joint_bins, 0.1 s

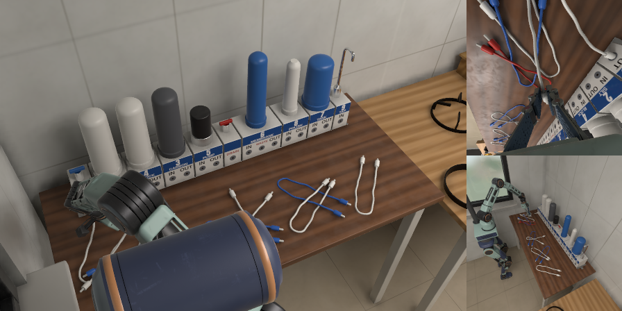R joints -37 43 -12 95 -24 44 104, 557 150 118, 22 -35 -91, 85 52 0, 14. Torso joints 406. Base. Camera -308 193 1298, 62 -27 -74, -40 -92 -1

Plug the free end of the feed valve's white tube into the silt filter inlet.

134 127 133 128 124 121 108 1 128 128 128 128
